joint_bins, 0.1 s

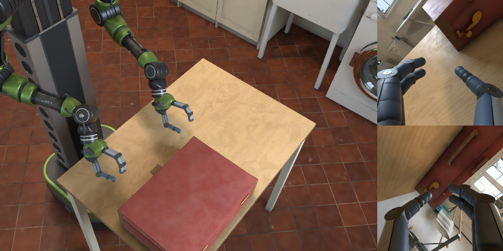R joints -22 -28 111 -43 -67 4, 445 -201 96, 91 0 -41, 28 73 62, 30, tips 0 -24 146, 12 23 147, -12 23 147. L joints -9 -25 106 28 -47 24, 471 141 77, 91 1 -40, -29 -68 -67, 52, tips 0 36 146, 12 -34 146, -12 -34 146. Torso joints 718. Base. Camera 1065 -647 1323, -36 50 -79, 77 63 5

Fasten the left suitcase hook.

135 128 129 141 131 127 61 128 128 128 128 128 128 128 128 128 122 129 125 126 135 135 86 128 125 127 128 131 128 128 131 128 128 128 128 128
